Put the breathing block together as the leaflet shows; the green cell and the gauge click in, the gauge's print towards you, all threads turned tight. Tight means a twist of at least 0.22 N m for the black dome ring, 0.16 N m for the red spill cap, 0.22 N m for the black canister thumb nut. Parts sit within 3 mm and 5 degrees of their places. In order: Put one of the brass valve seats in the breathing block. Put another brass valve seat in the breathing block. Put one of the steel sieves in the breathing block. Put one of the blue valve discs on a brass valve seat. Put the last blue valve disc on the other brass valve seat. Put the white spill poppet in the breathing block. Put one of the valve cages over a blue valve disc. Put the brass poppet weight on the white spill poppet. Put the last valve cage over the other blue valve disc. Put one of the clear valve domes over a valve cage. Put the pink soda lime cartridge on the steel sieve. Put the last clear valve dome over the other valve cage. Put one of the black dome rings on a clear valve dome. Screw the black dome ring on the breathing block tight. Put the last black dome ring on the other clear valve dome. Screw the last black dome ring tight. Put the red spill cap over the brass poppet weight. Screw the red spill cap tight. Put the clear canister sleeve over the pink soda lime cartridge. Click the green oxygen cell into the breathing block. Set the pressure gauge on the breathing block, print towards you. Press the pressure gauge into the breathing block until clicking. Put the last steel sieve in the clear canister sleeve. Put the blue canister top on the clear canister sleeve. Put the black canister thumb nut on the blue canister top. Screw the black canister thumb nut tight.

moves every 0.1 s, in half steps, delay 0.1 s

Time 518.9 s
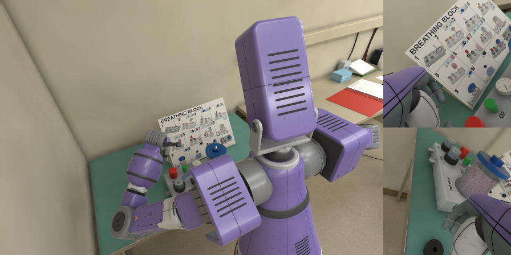C537 R568713435501600500400501508050t515514624i524579626m506579625r490541566e656642407 L461674425500600500505500400019t517477607i517430608m506456574r490460566e441659338

R502504500
R502514500
R502526500
R500534500
R500536500
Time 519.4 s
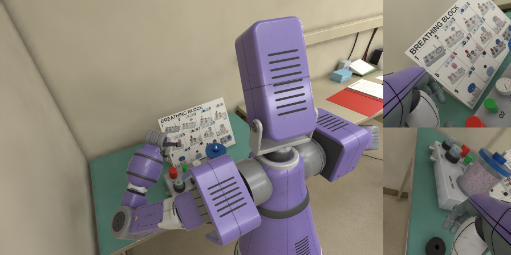C537 R569715435501600500400501508050t515514624i524579626m506579625r490541566e656643406 L461674425500600500505500400019t517477607i517430608m506456574r490460566e441659338

R500534500
R502524500
hold
hold
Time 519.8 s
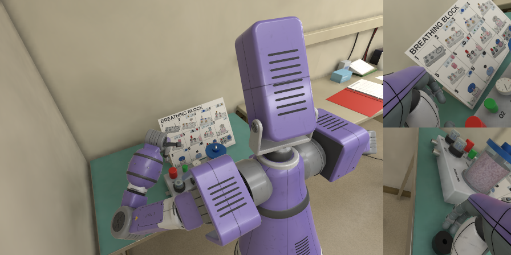C537 R569722435501600500400501508050t515514624i524579626m506579625r490541566e655648405 L461674425500600500505500400019t517477607i517430608m506456574r490460566e441659338

Rt500503500i500498500m500497500
Rt500505500i500495500m500495500
Rt500505500i500495500m500495500
Rt500504500i500495500m500495500
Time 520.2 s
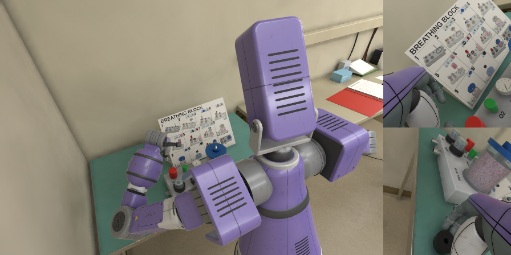C537 R569722435501600500400501508043t515518624i524576626m506575625r490541566e655648405 L461674425500600500505500400019t517477607i517430608m506456574r490460566e441659338

Rt500504500i500494500m500495500
Rt500504500i500494500m500495500
Rt500504500i500494500m500495500
Rt500504500i500494500m500495500
